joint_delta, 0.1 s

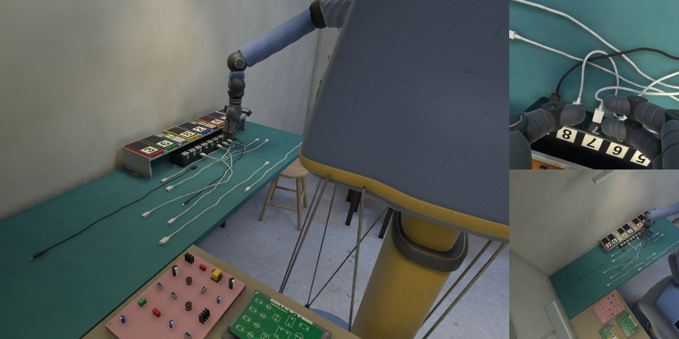R joints 90 55 -120 104 -59 -14 35, 711 -425 71, 11 -6 -99, -20 98 -8, 20, tips 0 -22 159, 15 20 160, -15 20 160. Torso joints 850. Base. Camera -7 686 629, 40 -77 -49, -87 -49 5

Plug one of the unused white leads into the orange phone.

R507512508498469515624499t500500501i500500500m500500500 B500500500
